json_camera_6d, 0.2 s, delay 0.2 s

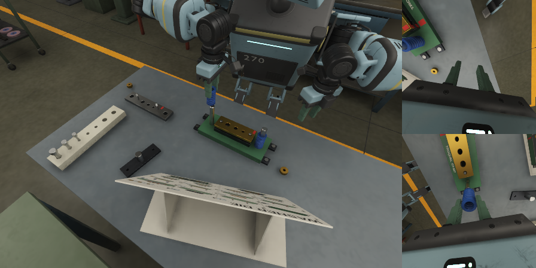R 36 -147 685, 1 61 79, -54 67 -51, 31. L 367 -64 697, 2 61 79, 94 -28 19, 37. Base. Camera 650, -2 -61 -79
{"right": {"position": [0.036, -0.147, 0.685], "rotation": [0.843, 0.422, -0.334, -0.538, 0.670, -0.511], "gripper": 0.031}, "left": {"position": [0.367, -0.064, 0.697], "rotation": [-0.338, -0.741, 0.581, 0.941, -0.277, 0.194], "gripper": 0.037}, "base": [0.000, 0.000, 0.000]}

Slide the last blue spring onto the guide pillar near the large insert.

{"right": {"position": [0.041, -0.142, 0.692], "rotation": [0.842, 0.420, -0.337, -0.539, 0.671, -0.509], "gripper": 0.001}, "left": {"position": [0.366, -0.064, 0.697], "rotation": [-0.338, -0.741, 0.581, 0.941, -0.277, 0.194], "gripper": 0.037}, "base": [0.000, 0.000, 0.000]}
